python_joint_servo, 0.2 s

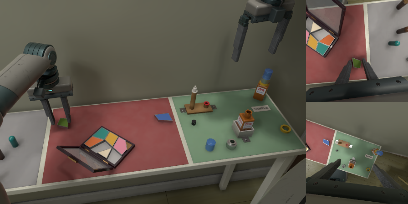R joints 124 55 -103 85 -72 106 -146, 599 -433 1050, 0 0 -100, -6 -100 0, 128. L joints 94 20 -96 57 95 -88 -155, 778 183 822, 0 0 -100, 19 98 0, 42. Torso joints 549. Camera 85 150 1489, 67 -31 -68, -40 -92 2
right.servo_j([2.161, 0.955, -1.806, 1.489, -1.253, 1.844, -2.541])
right.gripper.move(0.128)
left.servo_j([1.640, 0.351, -1.667, 0.987, 1.663, -1.543, -2.704])
left.gripper.move(0.042)
torso.move(0.549)

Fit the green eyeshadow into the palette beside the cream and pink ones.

left.servo_j([1.631, 0.350, -1.668, 0.986, 1.659, -1.537, -2.704])
left.gripper.move(0.051)
